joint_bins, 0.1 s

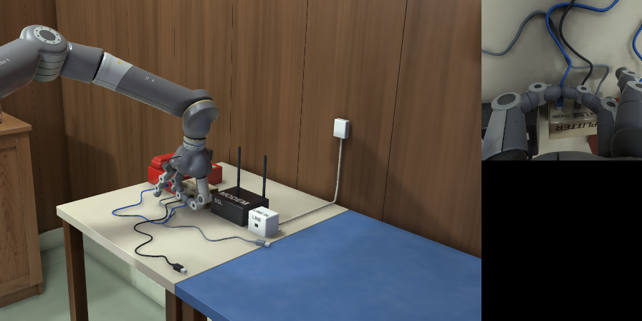R joints -28 75 -58 73 -83 -83 79, 735 10 806, 2 16 -99, 7 98 16, 0, tips 0 -12 158, 30 98 175, 0 7 160, -30 96 176. Torso joints 763. Base. Camera -274 -1014 1409, 73 61 -31, 65 -76 3

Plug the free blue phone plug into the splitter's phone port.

128 128 128 128 128 128 128 0 128 128 128 128 129 128 128 128 128 128 129 128 128 128 128 128
